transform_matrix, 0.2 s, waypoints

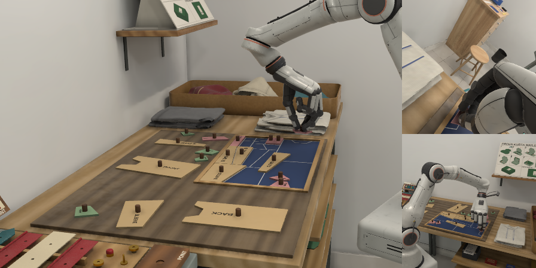R 532 -137 67, 0 0 -100, -82 -57 0, 2, tips 22 54 176, 34 78 178, 9 78 178, -14 58 89, -30 57 80. Base. Camera -323 1276 503, 65 -71 -27, -75 -66 -3
matrix: 0.575 -0.818 0.001 0.532 -0.818 -0.575 0.000 -0.137 0.001 -0.001 -1.000 0.067; gripper: 0.002; thumb: 0.022 0.054 0.176; index: 0.034 0.078 0.178; middle: 0.009 0.078 0.178; ring: -0.014 0.058 0.089; little: -0.030 0.057 0.080
base: 0.000 0.000 0.000

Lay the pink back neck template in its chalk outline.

matrix: 0.603 -0.798 -0.012 0.533 -0.798 -0.603 -0.016 -0.134 0.006 0.019 -1.000 0.058; gripper: 0.000; thumb: 0.022 0.056 0.176; index: 0.034 0.075 0.178; middle: 0.009 0.076 0.178; ring: -0.014 0.058 0.088
